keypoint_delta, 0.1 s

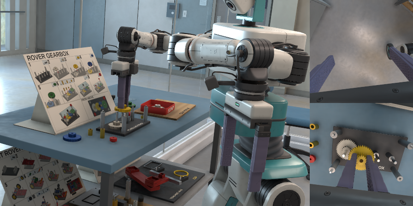R -88 407 1638, 0 100 0, 41 0 91, 21. L 211 358 911, 0 100 0, -26 0 96, 128. Base. Camera 1351, 2 23 97, 100 -8 0

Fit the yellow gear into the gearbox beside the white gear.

R500510500509499519491499481 B500500500
